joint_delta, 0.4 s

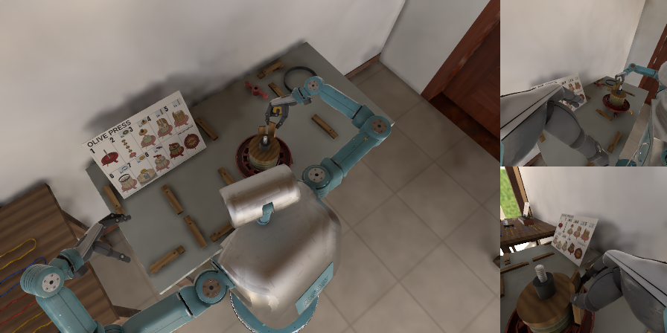R joints 98 99 -75 108 138 -65 -6, 427 -357 946, -24 61 -76, 93 37 0, 13, tips 15 27 125, 15 65 126, 7 45 63. L joints 122 81 -55 95 146 -99 24, 362 324 1165, -41 -58 -71, -82 57 0, 96, tips 15 12 123, 21 -106 124, 4 -106 125. Torso joints 148. Base. Camera -36 246 2107, 30 -31 -90, -70 -71 1

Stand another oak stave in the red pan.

R495505489503516510487487t501509498i501491498m500500500
